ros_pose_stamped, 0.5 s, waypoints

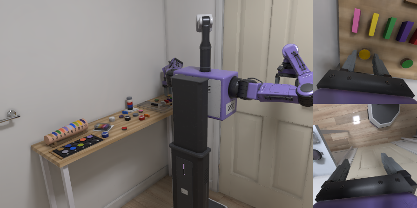R 321 -368 279, 0 0 -100, 0 100 0, 94. L 510 659 29, 0 0 -100, -100 1 0, 48. Base. Camera -1298 -832 756, 70 63 -33, 66 -75 -5
right_pose: {position: {x: 0.3213, y: -0.3676, z: 0.2790}, orientation: {x: 0.000, y: 1.000, z: 0.000, w: 0.000}}
right_gripper: {position: 0.0940}
left_pose: {position: {x: 0.5096, y: 0.6585, z: 0.0291}, orientation: {x: 0.703, y: -0.711, z: 0.001, w: 0.001}}
left_gripper: {position: 0.0480}
base: {forward: 0.0000, left: 0.0000, turn_left: 0.000}

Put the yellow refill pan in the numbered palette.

right_pose: {position: {x: 0.3220, y: -0.3683, z: 0.2782}, orientation: {x: 0.000, y: 1.000, z: 0.000, w: 0.000}}
left_pose: {position: {x: 0.5096, y: 0.6585, z: 0.0191}, orientation: {x: 0.702, y: -0.712, z: 0.002, w: -0.002}}
left_gripper: {position: 0.0300}
base: {forward: 0.0000, left: 0.0000, turn_left: -0.001}
